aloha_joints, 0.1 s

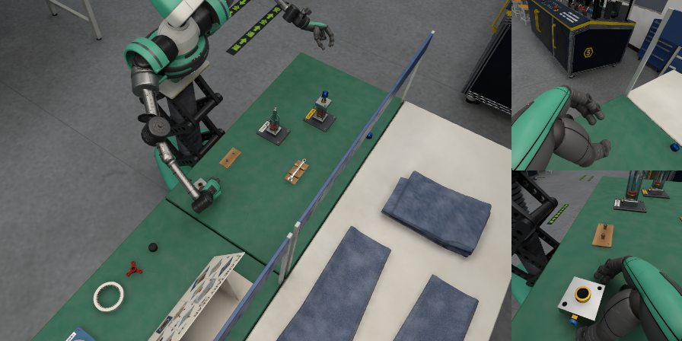R joints 77 45 -105 34 141 -98 -89, 431 -381 19, -55 7 -83, 13 99 0, 78, tips 15 1 125, 23 94 125, 6 93 125, -10 40 66, -21 39 60. L joints 58 99 -55 121 41 -53 131, 525 453 271, 70 -26 -67, -34 -94 1, 30, tips 15 -24 124, 24 -69 125, 6 -70 125, -10 -40 66, -21 -40 59. Torso joints 270. Base. Camera 1119 -1020 1574, -30 46 -84, 82 57 2
[1.017, 1.722, -0.965, 2.109, 0.718, -0.933, 2.287, 0.31, 0.015, -0.024, 0.124, 0.024, -0.069, 0.125, 0.006, -0.070, 0.125, -0.010, -0.040, 0.066, -0.021, -0.040, 0.059, 1.351, 0.784, -1.839, 0.601, 2.467, -1.715, -1.561, 0.81, 0.015, 0.001, 0.125, 0.023, 0.094, 0.125, 0.006, 0.093, 0.125, -0.010, 0.040, 0.066, -0.021, 0.039, 0.060, 0.270, 0.000, 0.000, 0.000]

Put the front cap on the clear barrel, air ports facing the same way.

[1.018, 1.721, -0.964, 2.109, 0.718, -0.934, 2.287, 0.32, 0.014, -0.025, 0.124, 0.024, -0.069, 0.125, 0.006, -0.070, 0.125, -0.010, -0.040, 0.066, -0.021, -0.040, 0.059, 1.353, 0.791, -1.842, 0.615, 2.461, -1.704, -1.555, 0.81, 0.015, 0.000, 0.125, 0.024, 0.094, 0.125, 0.006, 0.093, 0.125, -0.010, 0.040, 0.067, -0.021, 0.039, 0.059, 0.270, 0.000, 0.000, 0.000]
